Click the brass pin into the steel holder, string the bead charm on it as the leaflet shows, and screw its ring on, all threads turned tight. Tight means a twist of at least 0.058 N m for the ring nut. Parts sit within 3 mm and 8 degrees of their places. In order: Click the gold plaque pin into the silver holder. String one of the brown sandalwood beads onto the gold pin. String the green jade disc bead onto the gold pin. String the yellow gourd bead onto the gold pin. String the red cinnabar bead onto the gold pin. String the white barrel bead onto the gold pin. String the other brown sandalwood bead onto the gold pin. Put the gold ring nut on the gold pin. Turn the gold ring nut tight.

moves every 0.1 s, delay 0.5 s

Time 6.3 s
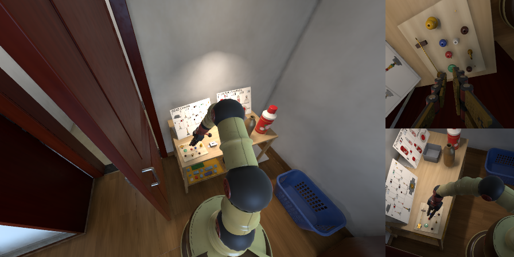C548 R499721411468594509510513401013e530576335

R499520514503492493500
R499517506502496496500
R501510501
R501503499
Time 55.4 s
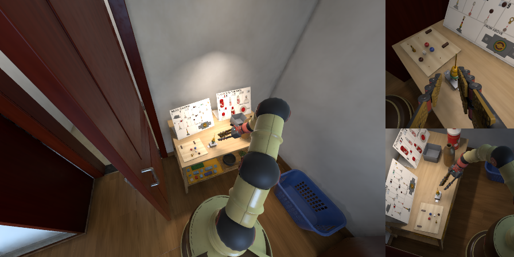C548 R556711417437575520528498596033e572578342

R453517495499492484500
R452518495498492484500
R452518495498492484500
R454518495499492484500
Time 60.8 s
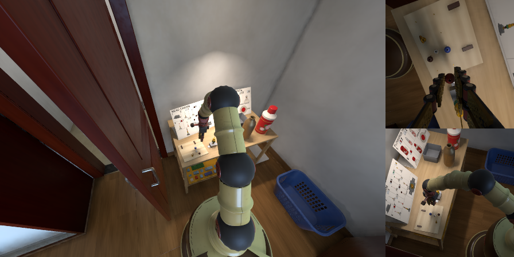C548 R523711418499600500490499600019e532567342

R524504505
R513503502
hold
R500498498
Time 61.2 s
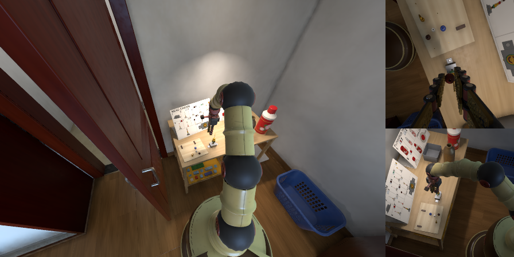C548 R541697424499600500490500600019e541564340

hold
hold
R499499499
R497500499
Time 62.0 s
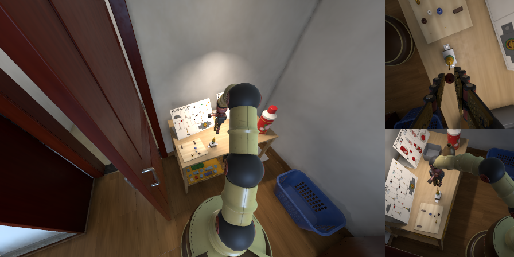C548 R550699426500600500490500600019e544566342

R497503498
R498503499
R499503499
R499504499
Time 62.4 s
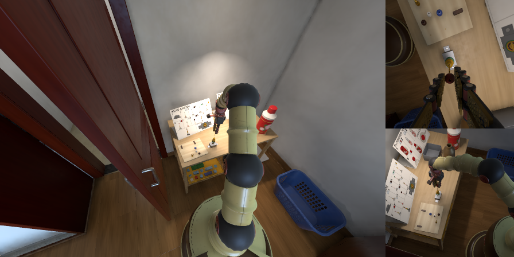C548 R548700426500600500490500600019e543566342

R500503498
hold
hold
R499497499
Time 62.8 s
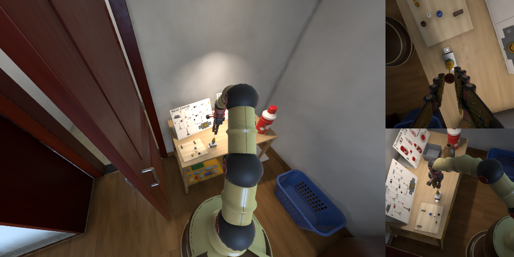C548 R547702426500600500490500600019e543567343

hold
hold
hold
R499498498
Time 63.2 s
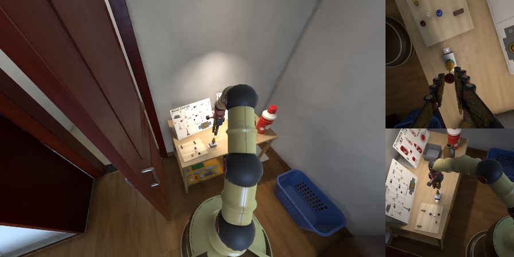C548 R547704425500600500490500600019e543568343

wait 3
R500507499
R500515499
R499522498
R499521499
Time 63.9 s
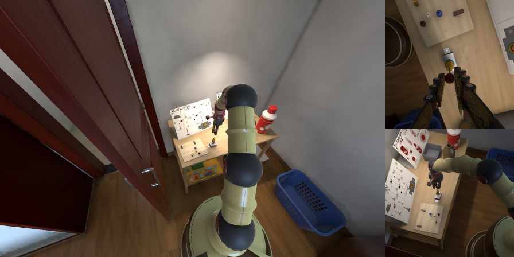C548 R547704425500600500490500600019e543568343

R499518498
R500512499
R500509498
R500507498
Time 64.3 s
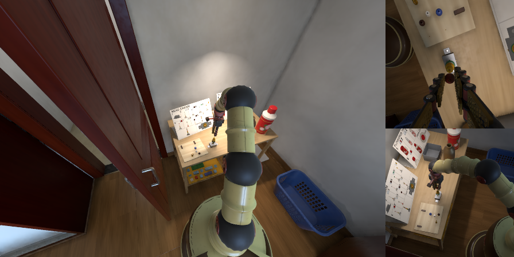C548 R547710426500600500490500600019e543571346

R499503499
hold
hold
hold
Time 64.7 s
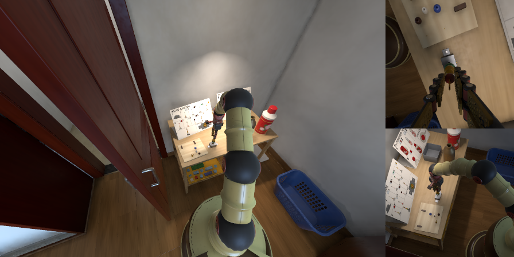C548 R547717425500600500490500600019e543575349

R500498499500500500510
hold
hold
hold
hold
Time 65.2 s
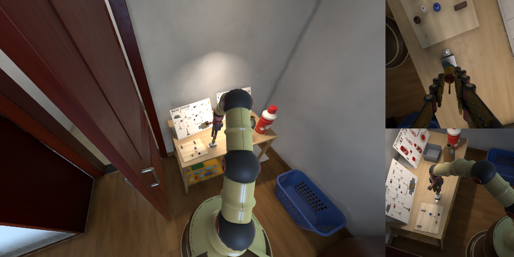C548 R547718425500600500490500600019e543576349

hold
hold
hold
R488495498
R475492496
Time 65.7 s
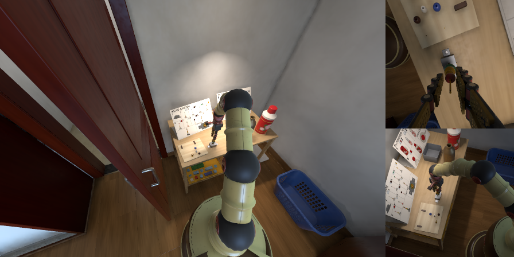C548 R547718425500600500490500600030e543576349

R467492494500496500500
R467496492500491500500
R475502492500487500500
R484505492500484500500
R489507491500482500500
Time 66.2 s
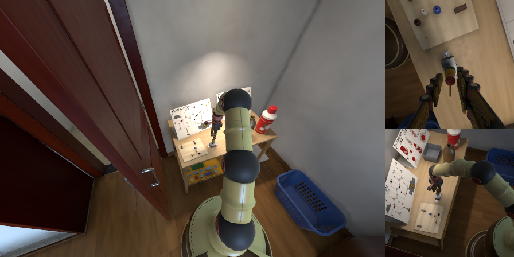C548 R542717425500600500490500600030e540574348

R490507491500481501500
R489507491500481501500
R489507491500481500500
R489507491500482500500
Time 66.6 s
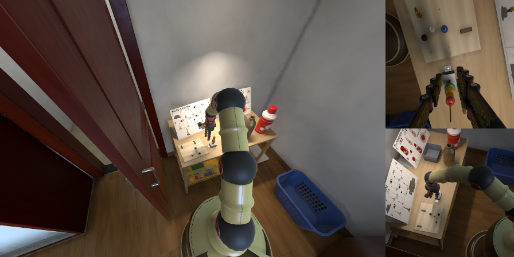C548 R532717422500600500473500596030e535574348

R489507492500482500500
R489507491500481500500
R489508491500481500500
R489507491500482500500
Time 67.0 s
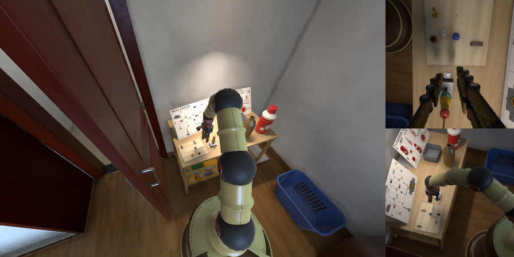C548 R527721419500600500447500585030e533574348

R489507491500482500500
R489507491500482500500
R489507492500482500500
R489507492501481500500
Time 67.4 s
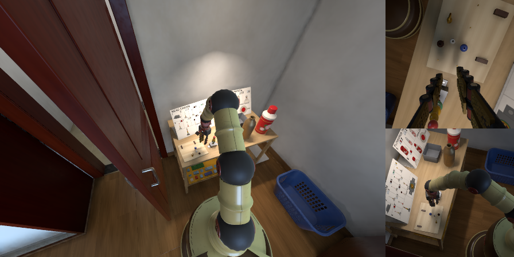C548 R523725416500600500426500567030e530576348

R489507492501481500500
R489507491500482500500
R489507491500482500500
R489508491500482501500
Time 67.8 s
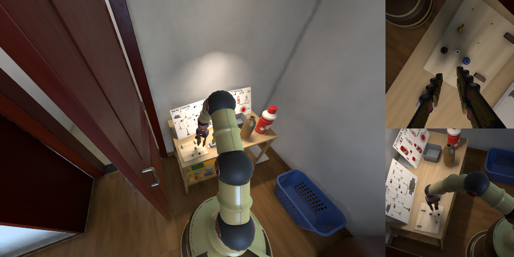C548 R518729413500600499411501545030e527577348

R490507492500482501500
R491506493500484500500
R492504494500486500500
R494503495500490500500
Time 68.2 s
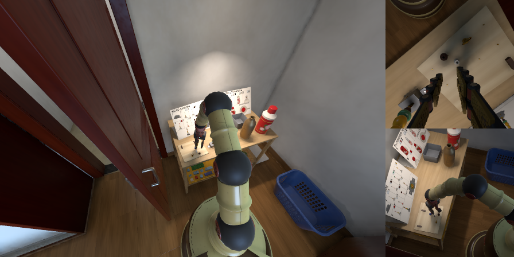C548 R514733409500600500402500518030e524578348

R496502496500494500500
R498500498500497500500
hold
hold
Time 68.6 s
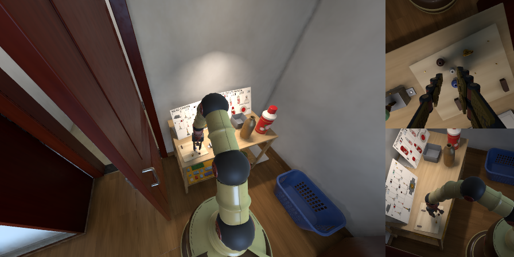C548 R510736407500600500400500494030e522580349

hold
hold
hold
R501498499
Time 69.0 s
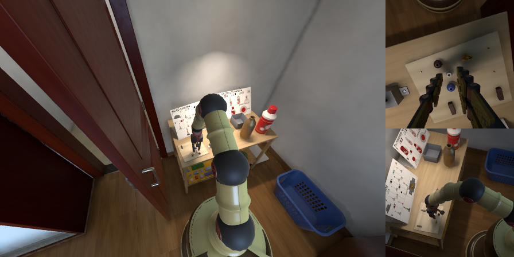C548 R509737406500600500401500488030e521580349

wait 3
R501507498
R501514498
R501516498
R500512499
R500506499
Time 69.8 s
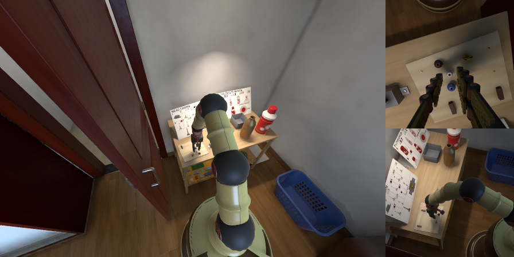C548 R509737406500600500401500488030e521580349

hold
R500498499
hold
R500499499501500500471
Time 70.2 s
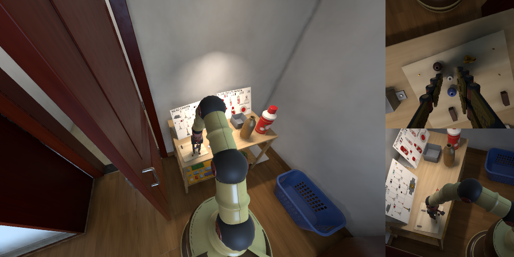C548 R509743406500600499401500488030e521585351

hold
hold
hold
hold
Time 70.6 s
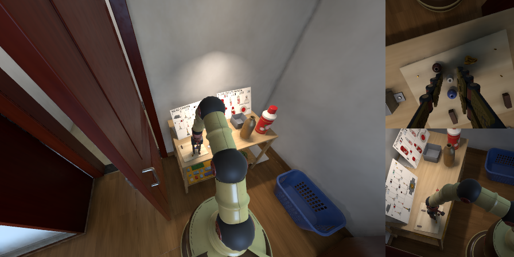C548 R509744406500600500401500488030e521585352

hold
hold
hold
R500496499
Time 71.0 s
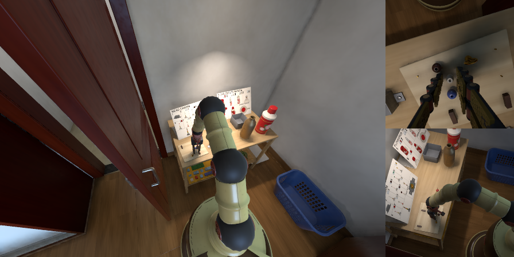C548 R509744406500600500401500488022e521585351

R501489499
R502480500500501500500
R508468503500504500500
R515459506499508500500
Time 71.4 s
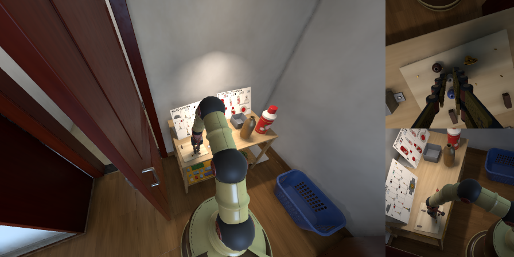C548 R509744406500600500401500488013e521585351

R523458511499513500500
R529462515499517500500
R531465516499519500500
R531465516500519500500
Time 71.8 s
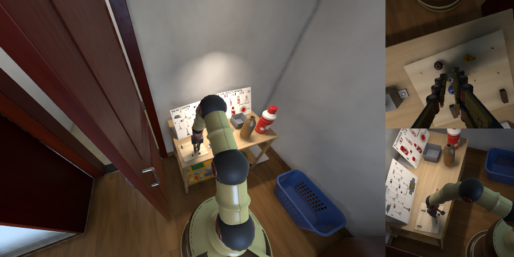C548 R511737406500600501400500491013e522580348

R531465516500519500500
R531465515500519499500
R531465516500518499500
R531466515500517499500
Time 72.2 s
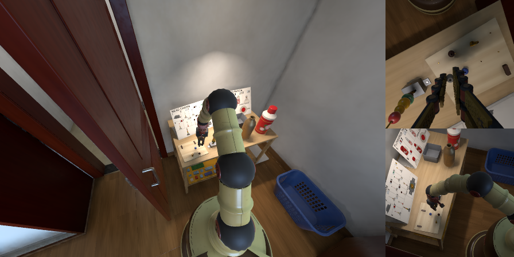C548 R521721412499600500401499514013e530571344

R532475515500514500500
R530483515500510500500
R524493512500506500500
R516498508
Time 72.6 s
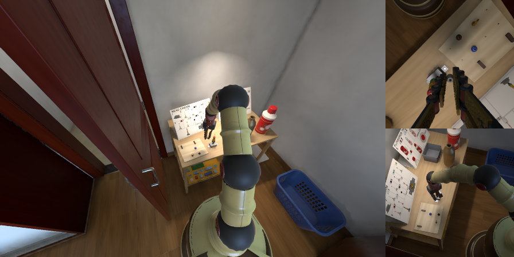C548 R534706420499600500409500540013e537566341

R507500502
Re499501508
hold
R500499499
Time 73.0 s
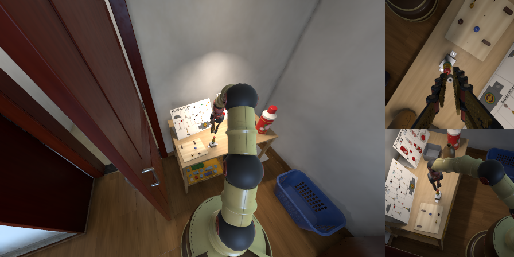C548 R547699426499600500416499555013e543567342

hold
hold
R498499497
R497500496
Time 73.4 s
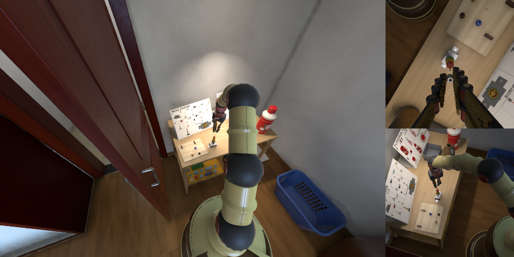C548 R549699427499600500416500555013e544567343

R497501496
R497501496
R497502496
R498503497
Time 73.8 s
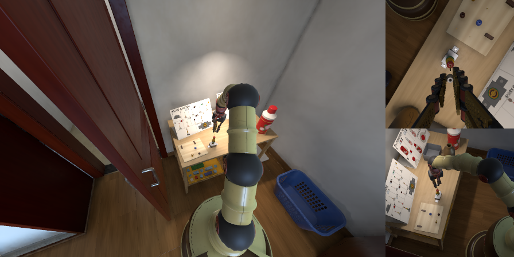C548 R548700427499600500416500555013e544567343

R499503498
R500503499
R500503499
R499503498
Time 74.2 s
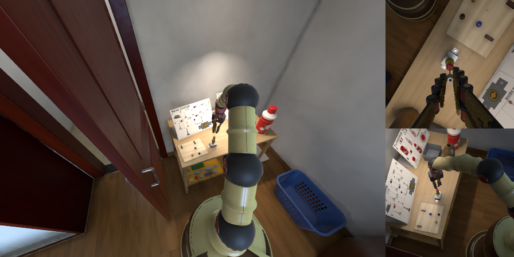C548 R547701426499600500416500555013e543567343

hold
hold
hold
R500498499
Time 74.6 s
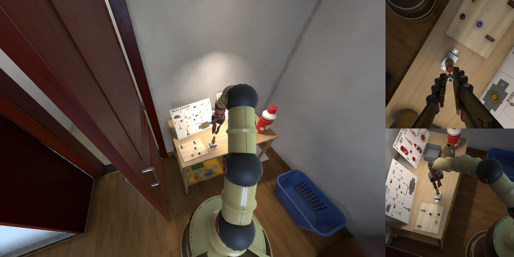C548 R547703426499600500416500555013e543568344

R500499499
R500506499
R500514499
R500517498
R500514498
R500510499
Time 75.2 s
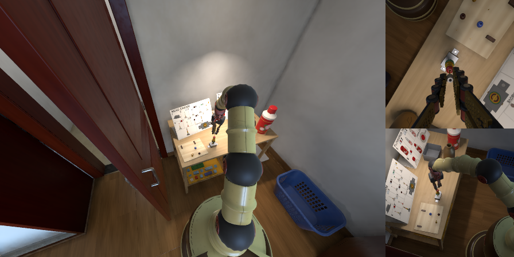C548 R547704426499600500416500555013e543568344

R500507499
R500503498
hold
R499498499
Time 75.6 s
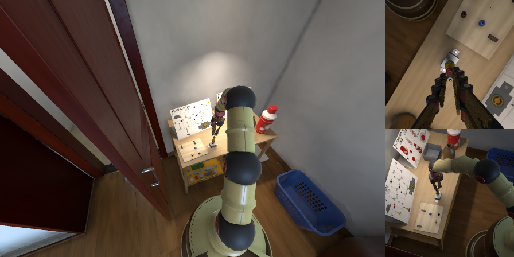C548 R547710426499600499416500555013e544572347

hold
hold
hold
hold
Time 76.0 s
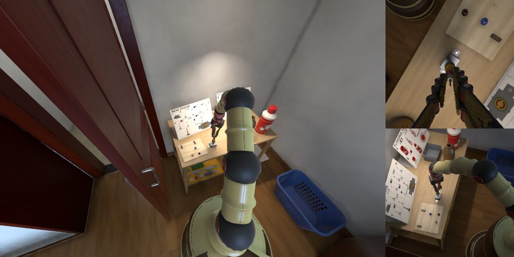C548 R548713426499600500416500555013e544573347

hold
hold
R499498498500500500518
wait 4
R500498499
hold
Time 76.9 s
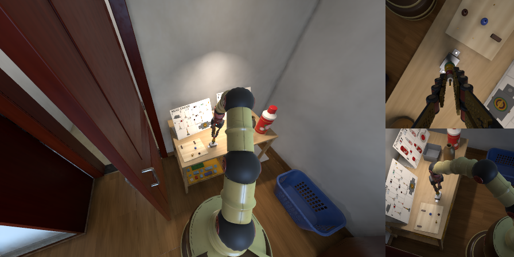C548 R547713426499600500416500555013e544573348

hold
hold
hold
R492495488
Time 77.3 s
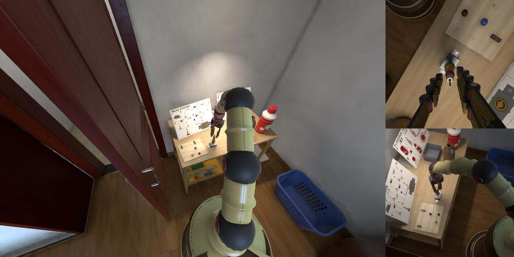C548 R547713426499600500416500555031e544573348

R485493477500501499500
R477496470500504499500
R472504469500509500500
R472514474500514500500
R473523481500517500500
R474526484500519501500
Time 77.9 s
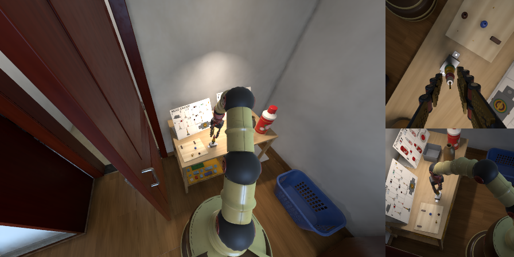C548 R544712421500600500417500555031e541570344

R474526484500519501500
R474525483500519500500
R474525483500519500500
R476522485500517501500
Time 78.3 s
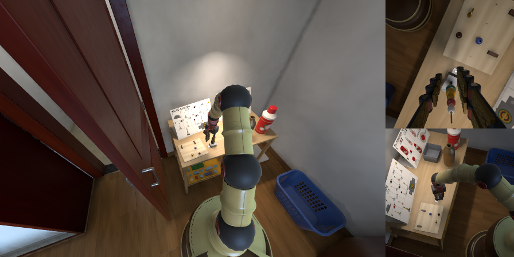C548 R533718412501600500428500570031e536569343

R480519488500514501500
R486514490501511500500
R491508493501507500500
R495502497
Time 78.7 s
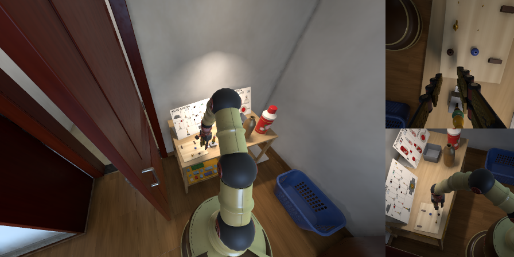C548 R522730405501600500451501587031e529574346

hold
hold
hold
hold
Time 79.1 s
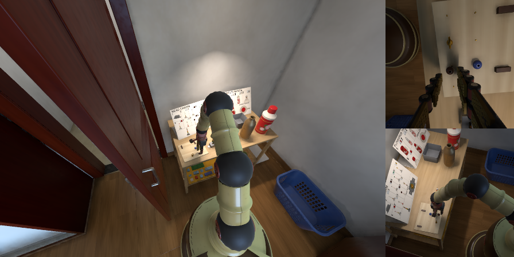C548 R516737401501600500466500594031e525577347

R500506499
R499514499
R499516499
R500512499
R500506499
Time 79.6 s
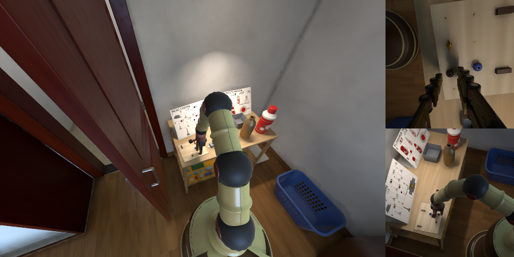C548 R516737401500600500466500594031e525577347

hold
R500498499
hold
R500498499500501500469
